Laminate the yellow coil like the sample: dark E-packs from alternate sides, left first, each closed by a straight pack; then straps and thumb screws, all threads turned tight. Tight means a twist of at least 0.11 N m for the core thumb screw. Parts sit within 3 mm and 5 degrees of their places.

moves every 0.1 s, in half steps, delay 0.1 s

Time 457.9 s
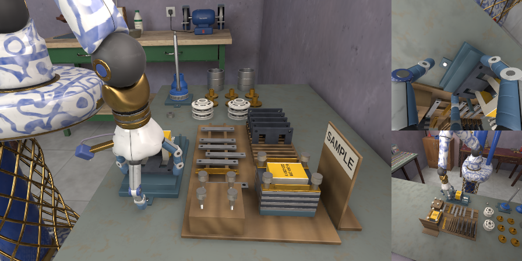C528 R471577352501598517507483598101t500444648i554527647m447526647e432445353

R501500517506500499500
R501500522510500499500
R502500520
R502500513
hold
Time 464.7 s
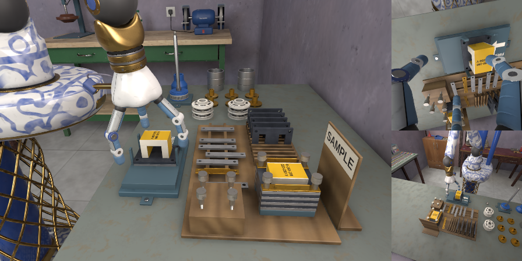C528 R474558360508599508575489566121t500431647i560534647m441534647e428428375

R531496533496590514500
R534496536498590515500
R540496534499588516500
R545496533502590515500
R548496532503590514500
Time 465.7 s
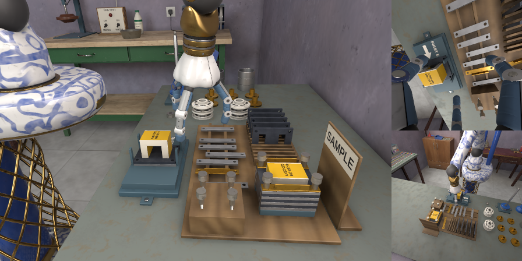C528 R499556378492598515547518413121t500431647i560534647m441534647e452440398

R548516511512576503500
R533536504509558501500
R519552500506538499500
R510550499504520498500
R503534499501508498500
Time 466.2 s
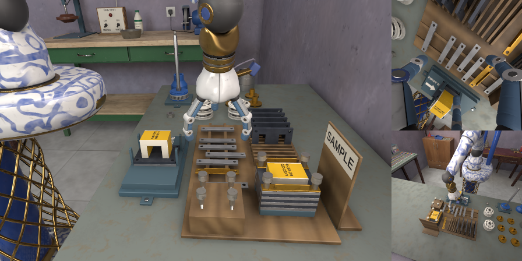C528 R509565380501597526494526404121t500431647i560534647m441534647e459449396

R500516500
hold
hold
R498500499
hold
hold
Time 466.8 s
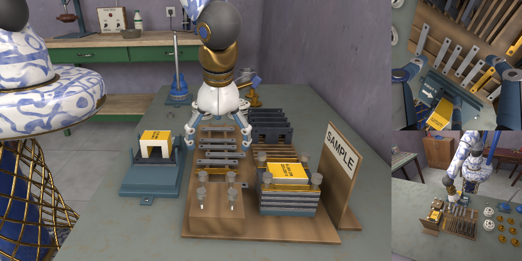C528 R509568380502596526493526404121t500431647i560534647m441534647e459450395

R500512500
R499524502
R497536501500502500500
R497542501
R499534502
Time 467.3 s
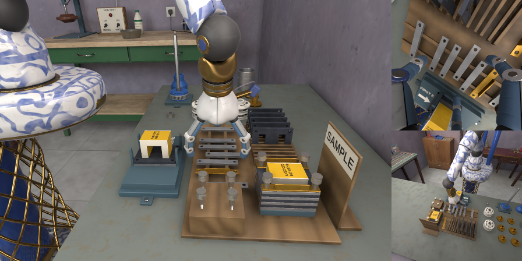C528 R508574380502596526492526404121t500431647i560534647m441534647e461453394

R500520500t500504500i498499500m502499500
R500510500501500498500t500510500i494496500m507496500
R500502500t500511500i490495500m509495500
Rt500501500i499500500m501499500
Rt500500501i496498501m504498501
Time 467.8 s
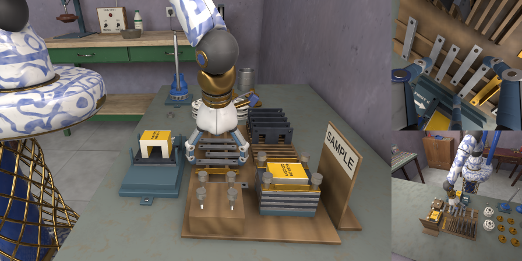C528 R508578380502596527492527404107t500441647i555531647m446531647e463456393

Rt500503500i491496501m509495501
R500498500503500499500t500506500i489494501m512494501
Rt500508499i487493500m513494500
Rt500505500m513495500
hold
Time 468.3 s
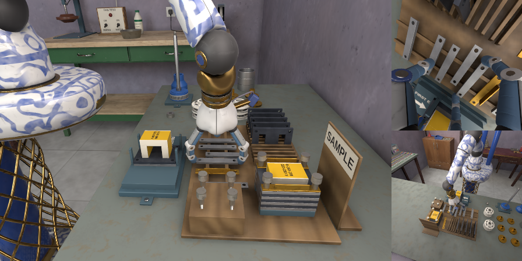C528 R508578380503596528492528404100t500446647i554527647m447527647e463456392

hold
hold
hold
R500496500
R500490500
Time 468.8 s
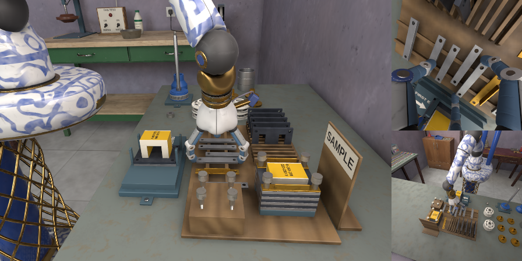C528 R508578380503596528492528404099t500447647i554527647m447526647e463456392

R496474502497500501500
R491458504
R484438507497500501500
R479422511494500501500
R471420520492500502500
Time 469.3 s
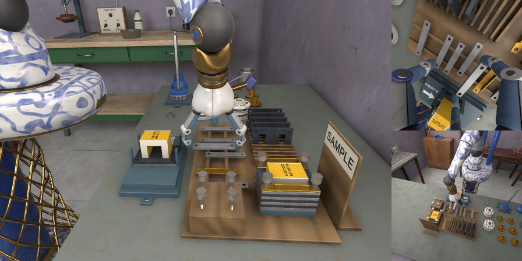C528 R505564382503597525492525404099t500447647i554527647m447526647e456445397

R460428527485502502500
R445450536475504503500
R432472545466504505500
R424498550460504508500
R424524550457504509500
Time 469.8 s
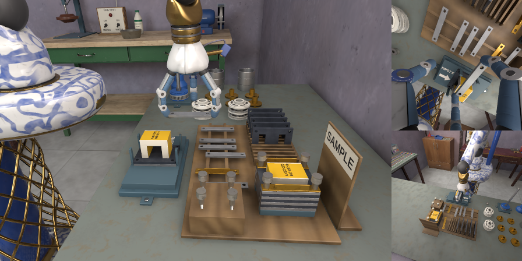C528 R492553390501600504489504401099t500447647i554526647m447526647e443432411

R434546541464504506500
R447562533474504505500
R461570521483502504500
R474570515492500502500
R483552508496500500500
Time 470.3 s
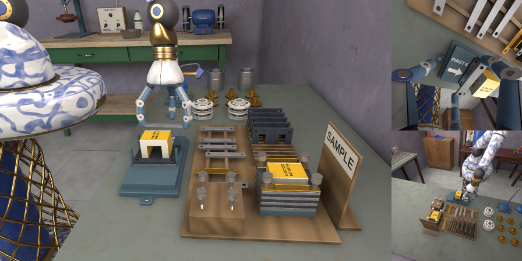C528 R477568399497598479486479403099t500447647i554526647m447526647e441436433

R490534505497500501500
R495516504
hold
hold
hold
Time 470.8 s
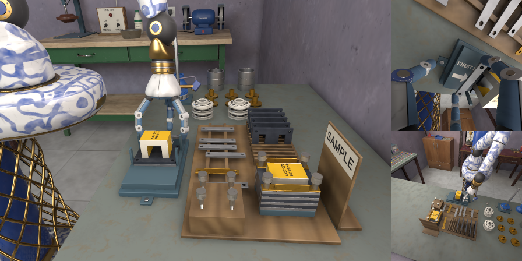C528 R476574400497597478486478404099t500447647i554526647m447526647e446442436

hold
R498502492
R498506485
R497508482
R499508483
R502504489
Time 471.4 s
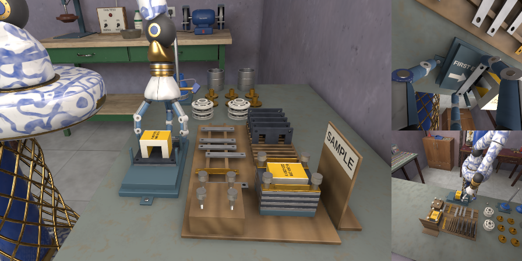C528 R475576397497597478486478404099t500447647i554526647m447526647e447442434

R505502496500498500500
R502500497
R500500496500496500500
R499500494500492500500
R498500496500492500500
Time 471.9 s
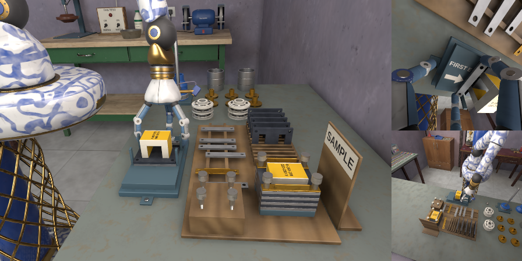C528 R476577395497597478489478403099t500447647i554526647m447526647e449442432

R498500496500494500500
R498502496
R498502499
hold
hold
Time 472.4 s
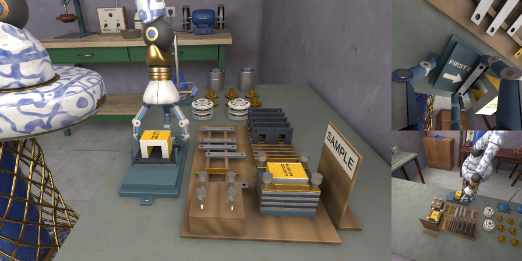C528 R475577395498597478493478403098t500447647i554525647m447525647e449442431

Ri489498500m511497500
Rt500496500i493500501m507500501
Rt500490500i500504501m500504501
Rt500486500i505507500m494507500
Rt500489499i506507499m494508499
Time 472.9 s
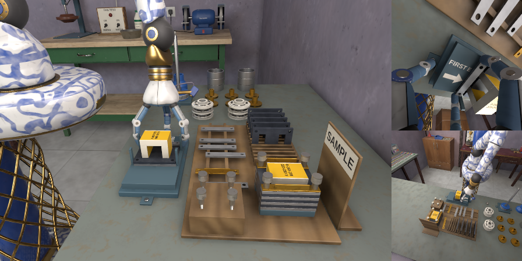C528 R475577395498597478493478403104t500441647i555526647m446526647e449442431

Ri505508499m494508499
Ri504508499m496508499
Rt500499500i502507499m499506499
Ri500505499m500504499
Ri499503499m502499500
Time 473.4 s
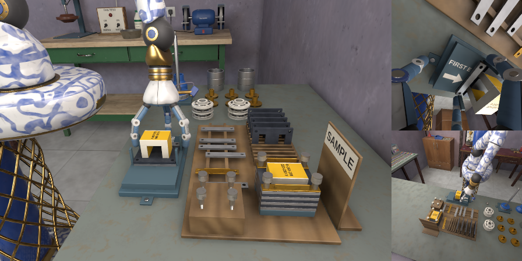C528 R475577394498597478493478403124t500432646i562536646m439536646e449442431

Ri498499500
Ri497497501m502497501
R501500503
R501500506i497497501m502497501
R500500507i497497501m503498501
R500500514i496497501
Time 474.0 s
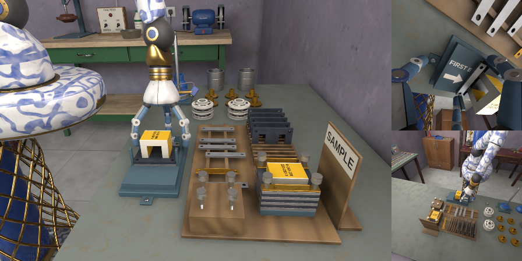C528 R475577395498597478493478403122t500432647i560535646m439534647e449442432

R500498519t500501500i498499501m501500500
R501498517t500507500i500501500m499501500
R502500513t500511500
R500500504t500510500
R499500497t500498500i496497500m505498500
